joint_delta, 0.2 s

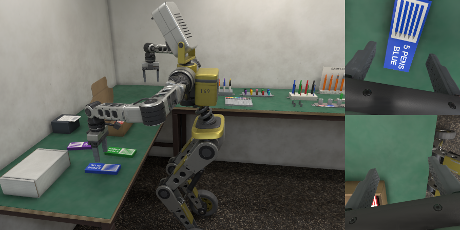R joints 121 73 -103 125 -73 99 -53, 329 -290 983, 0 0 -100, -97 -26 0, 74. L joints 106 89 -114 109 -92 83 24, 348 439 843, 0 0 -100, -7 100 0, 75. Torso joints 337. Base. Camera -189 1341 1432, 21 -90 -38, -98 -22 -3

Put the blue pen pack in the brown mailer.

L492498496498496489500500 B500500500
